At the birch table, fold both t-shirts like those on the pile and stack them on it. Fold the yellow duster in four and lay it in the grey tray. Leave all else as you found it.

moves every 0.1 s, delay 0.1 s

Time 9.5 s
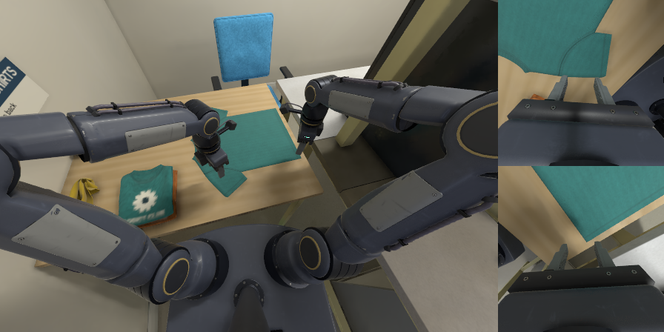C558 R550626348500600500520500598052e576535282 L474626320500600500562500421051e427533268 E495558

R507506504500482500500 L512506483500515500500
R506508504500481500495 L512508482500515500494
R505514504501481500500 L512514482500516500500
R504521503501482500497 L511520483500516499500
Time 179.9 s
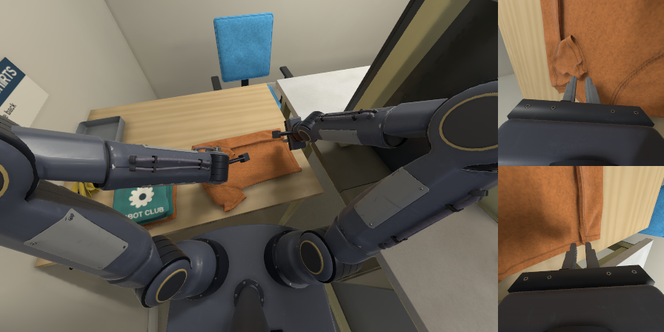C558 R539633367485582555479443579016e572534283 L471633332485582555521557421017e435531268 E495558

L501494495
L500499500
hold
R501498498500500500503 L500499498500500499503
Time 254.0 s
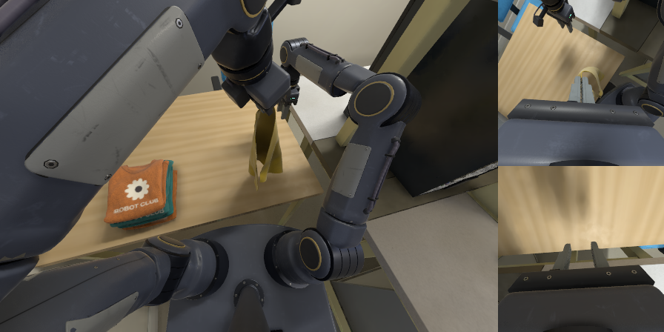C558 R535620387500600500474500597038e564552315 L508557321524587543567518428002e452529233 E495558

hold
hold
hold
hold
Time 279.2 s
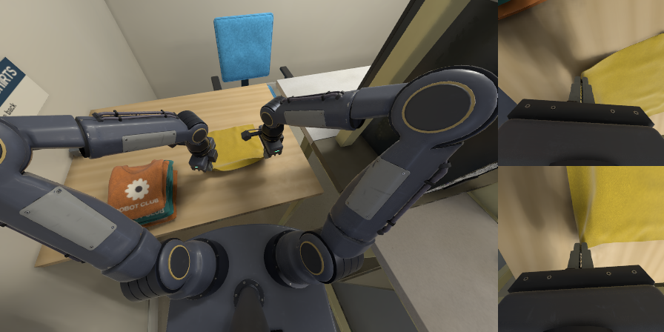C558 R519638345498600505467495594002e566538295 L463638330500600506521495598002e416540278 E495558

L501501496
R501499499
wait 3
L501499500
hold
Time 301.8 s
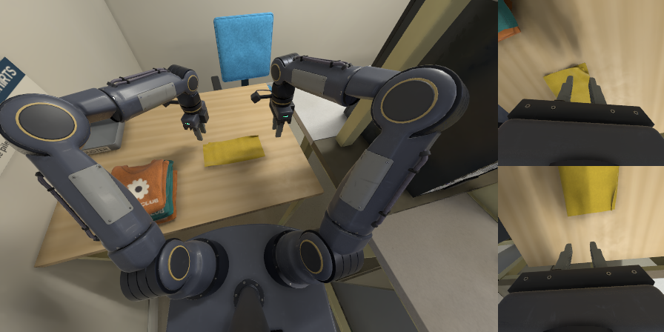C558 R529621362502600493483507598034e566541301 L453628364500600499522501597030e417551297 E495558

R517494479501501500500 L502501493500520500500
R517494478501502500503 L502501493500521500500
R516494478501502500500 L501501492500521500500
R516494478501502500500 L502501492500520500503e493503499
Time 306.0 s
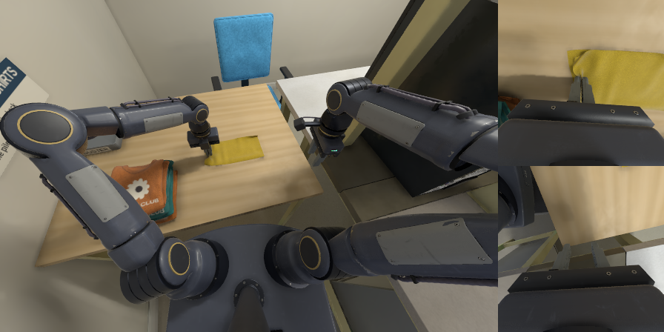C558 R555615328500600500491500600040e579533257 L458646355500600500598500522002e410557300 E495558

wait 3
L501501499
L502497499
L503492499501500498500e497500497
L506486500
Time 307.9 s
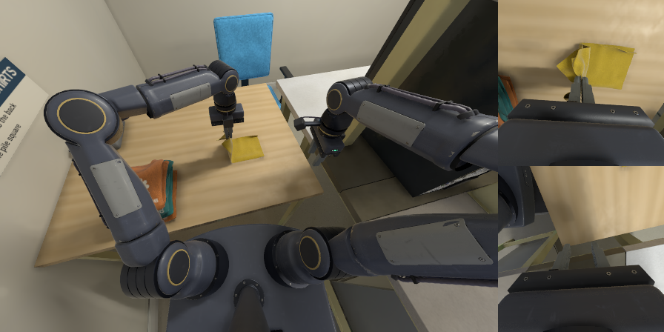C558 R555615328500600500491500600040e578533257 L481623359496600499598504522002e426555307 E495558

hold
hold
hold
L499499499
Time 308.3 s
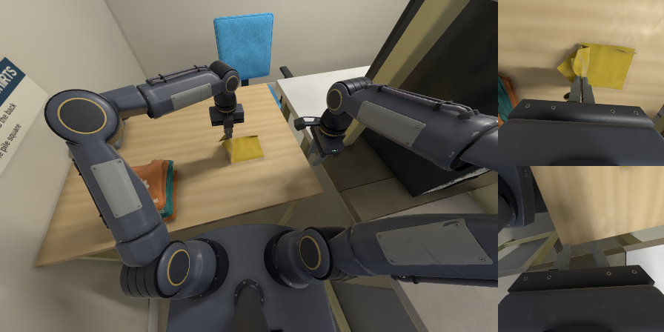C558 R555615328500600500491500600040e578533257 L481623359496600499598504522002e426555307 E495558

hold
hold
hold
hold
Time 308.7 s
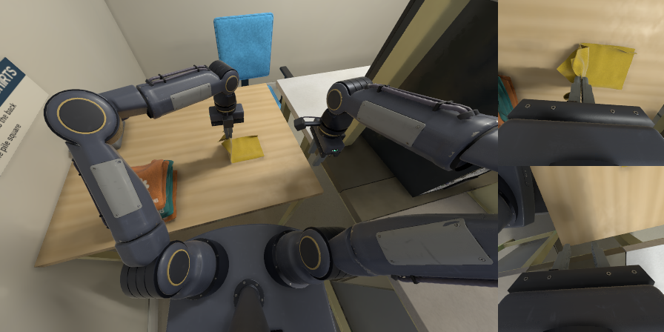C558 R555615328500600500491500600040e578533257 L481623359496600499598504522002e426555307 E495558

hold
hold
L507498501499500507500
L514497503497500513500
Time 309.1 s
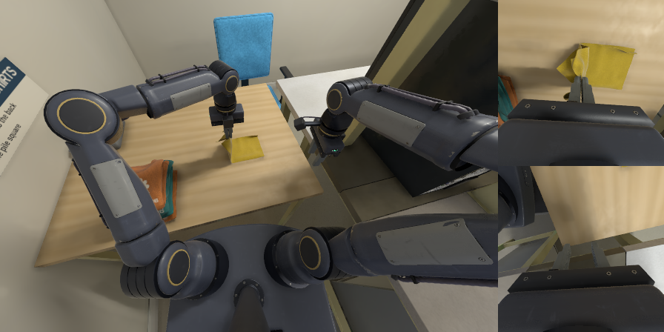C558 R555615328500600500491500600040e579533257 L481623359496600499598505522002e426555307 E495558

R501500499 L519500503496500517500
L518506503497500518500
L519512503497500518500
L519515503497500518500
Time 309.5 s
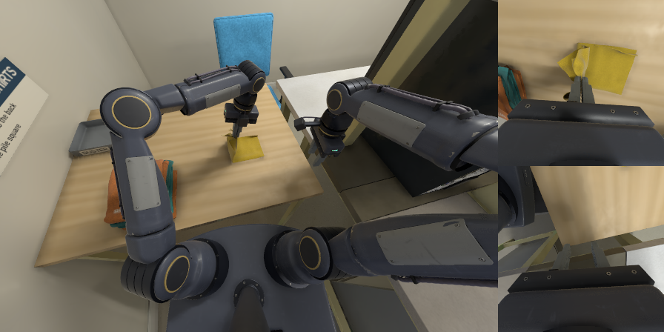C558 R555615328500600500491500600040e578533257 L488624361472596494594528521002e442559314 E495558

L518518503497500516500
L518519503497500515500e549523508
L518519504497500513500e549524505
L518517503498500511500e545524501
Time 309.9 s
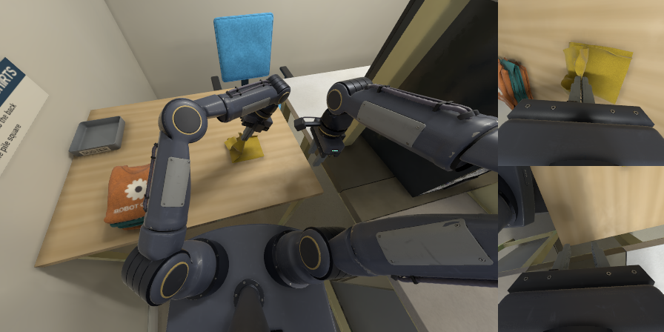C558 R555615328500600500491500600040e578533257 L496632363452587489585550519002e462568319 E495558

L517517503499500509500e541525499
L516516502499501507500e535525499
L514514502499501505500
L511512502499500504500
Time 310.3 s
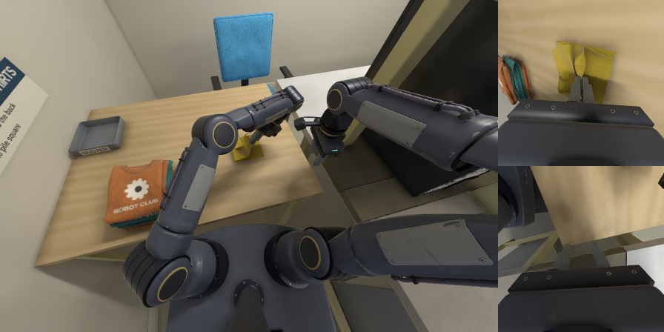C558 R555615328500600500491500600040e578533257 L503639364442580487578560517002e479577319 E495558

L508508502
L506505501
L502502500
hold
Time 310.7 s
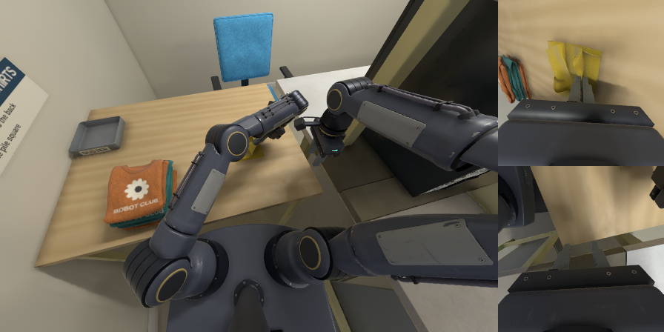C558 R555615328500600500491500600040e578533257 L507642366440578486577562517002e486585319 E495558

hold
L500499499501500498510
L501500499501500496514
L500500499501500496500
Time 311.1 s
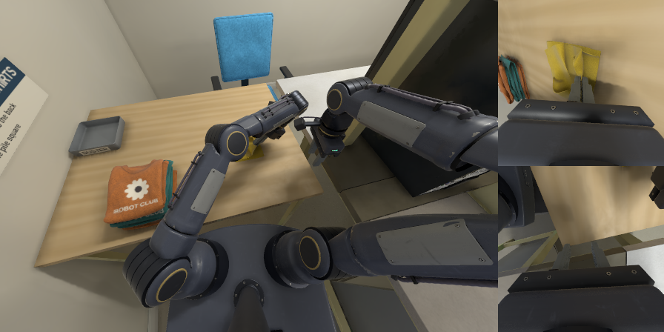C558 R555615328500600500491500600040e578533257 L507642366441580487578560518002e486585319 E495558

L500501499501500497500
L502500500501500497500
L504500500501500496500
L506499501501500495500
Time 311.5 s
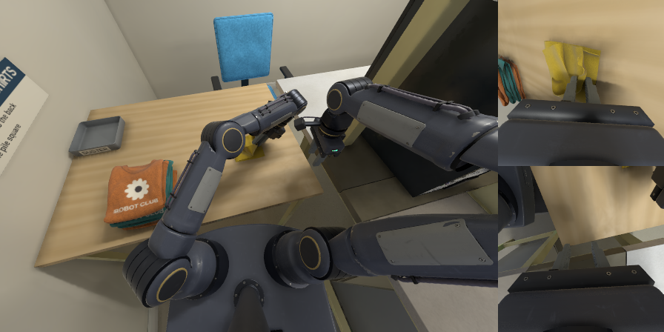C558 R555615328500600500491500600040e578533257 L508643366445583488580556518016e484582320 E495558

L507498501501500494500
L510496501501500494500
L512493502502500493500
L513488502502500492500
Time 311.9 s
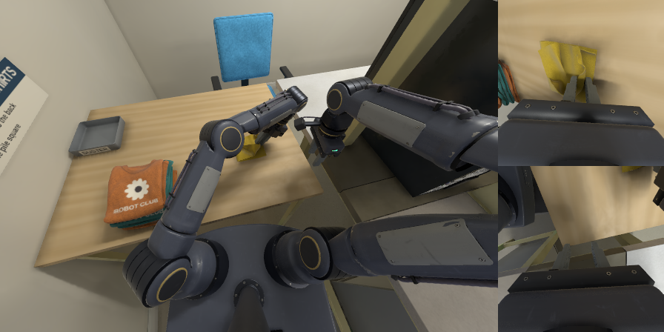C558 R555615328500600500491500600040e578533257 L512642367452587489585550519016e483581320 E495558

L512483502502500491506
L509476501503500488500
L506471501503500486500
L501479500502500490500
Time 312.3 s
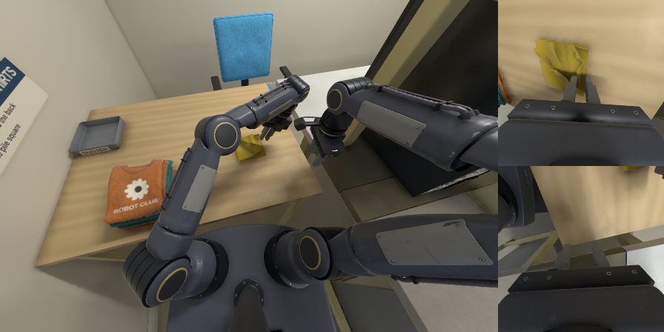C558 R554615328500600500491500600040e578533257 L516634368465593492591536521016e481577318 E495558

L500492499
L500499499500500499500
hold
hold
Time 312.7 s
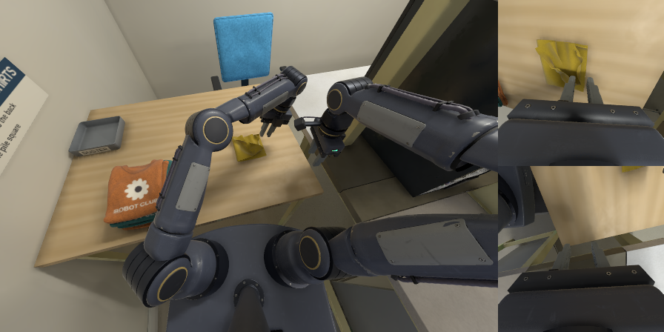C558 R555615328500600500491500600040e578533257 L517630368471596493593530521022e477572318 E495558

hold
L493498499501500497500
L486496500502499494503
L478494502502498491500
L474494502502498489500
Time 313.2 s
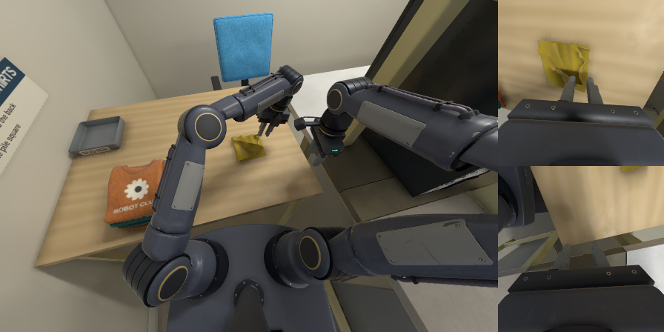C558 R555615328500600500491500600040e578533257 L514630368475597495594526522022e471569318 E495558

L472495502503498488500e450483498
L472496502503498488500
L472498502503498487500
L471500502503499487500
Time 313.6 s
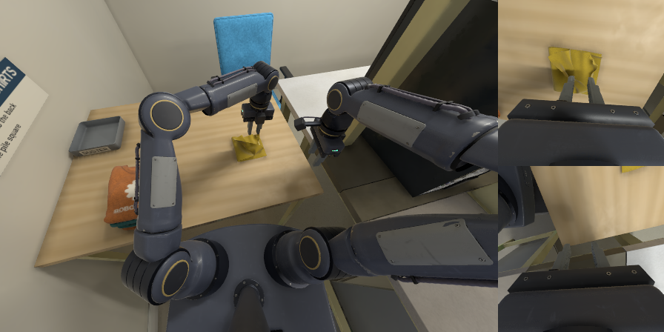C558 R555615328500600500491500600040e578533257 L502628369493600498596507525025e448561316 E495558

L471503501503500487503
L472506501503500488500
L472509501503500488500
L474511500503500488500
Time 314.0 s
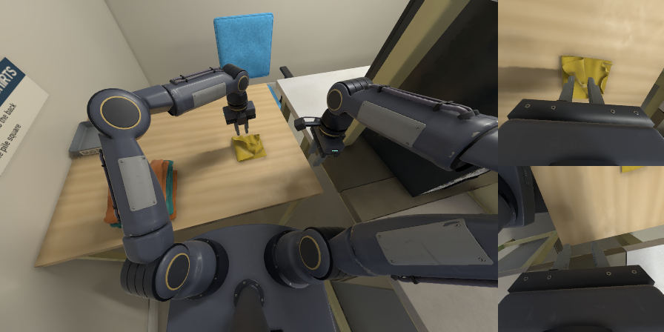C558 R555615328500600500491500600040e578533257 L492630370509600503596491526028e434558312 E495558

L480509500502500490500
L486506500502500494500
L493503499501500497500
hold
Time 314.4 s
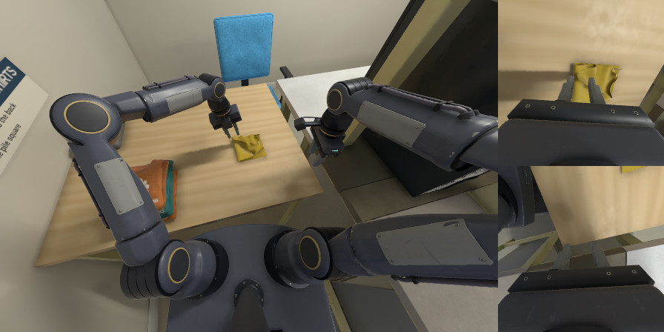C558 R555615328500600500491500600040e579533257 L483634371523597506594476525028e421558308 E495558

L500499499
hold
L500500499
L501502499500500502500
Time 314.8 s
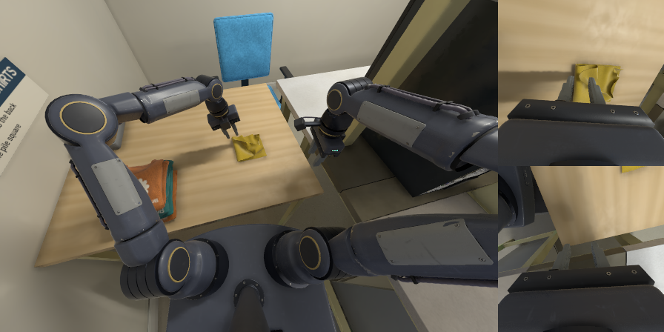C558 R555615328500600500491500600040e578533257 L483634371523597506594476525028e421558308 E495558

L502505499499500504500
L503507498498500506500
L503509498498500508500
L503510499
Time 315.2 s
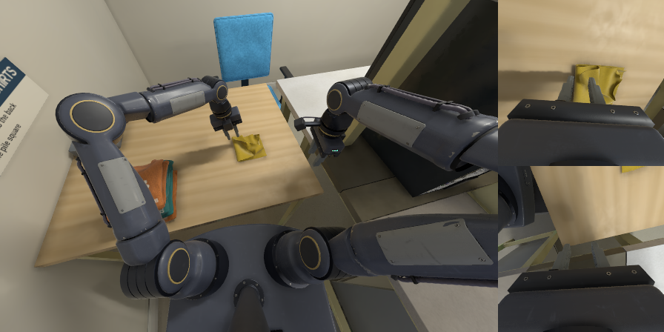C558 R555615328500600500491500600040e578533257 L484637370517598504595482525028e424559309 E495558

L502511500e504507507
L501510499500500501500e500507506
L501506499
L501502499500500500500
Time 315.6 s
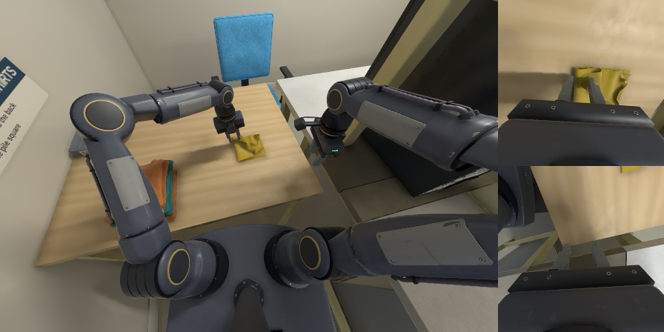C558 R555615328500600500491500600040e579533257 L485641370513599504596487525028e427561312 E495558

hold
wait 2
L500499500500500500495
L501499500500500500491
L502499500
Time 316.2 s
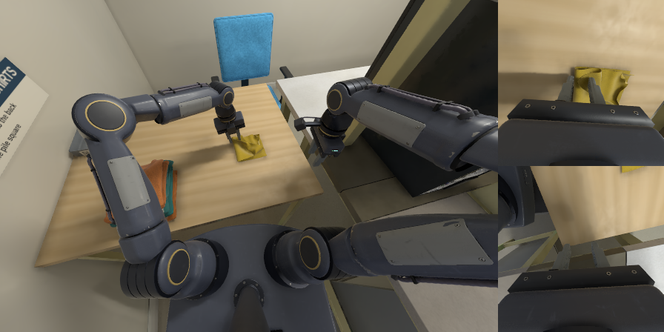C558 R555615328500600500491500600040e578533257 L485641371513599503596486525028e427561313 E495558

L502499499500500500486
L502500499
L503500500500500500493
L504500501500500500493
